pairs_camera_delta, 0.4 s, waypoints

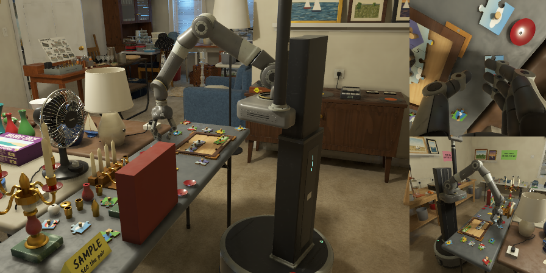R -223 -3 1941, 2 94 34, -100 4 -5, 24, tips 0 -25 176, 30 22 178, 0 22 178, -30 22 178. Base. Camera 722, -2 -94 -34

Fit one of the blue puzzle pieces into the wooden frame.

position x=-46 y=+15 z=-4 rotation rx=+0.3 ry=+10.8 rz=+4.2 grip=+1 thumb thumb_x=+0 thumb_y=+1 thumb_z=+0 index index_x=+0 index_y=+0 index_z=+0 middle middle_x=+0 middle_y=+0 middle_z=+0 ring ring_x=+0 ring_y=+0 ring_z=+0 | base forward=+0 left=+0 turn_left=+0.0
